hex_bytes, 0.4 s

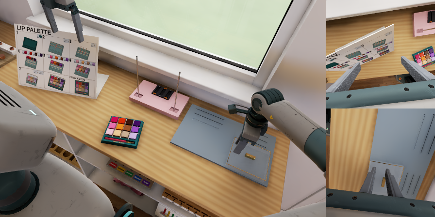R 334 709 433, -1 100 0, 40 0 92, 30. L -368 495 819, 0 100 0, 89 0 -45, 128. Base. Camera 813, 4 76 65, 100 -6 0

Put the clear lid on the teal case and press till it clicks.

5D08C68EE8007F0849C498008047FE800800800000800800800
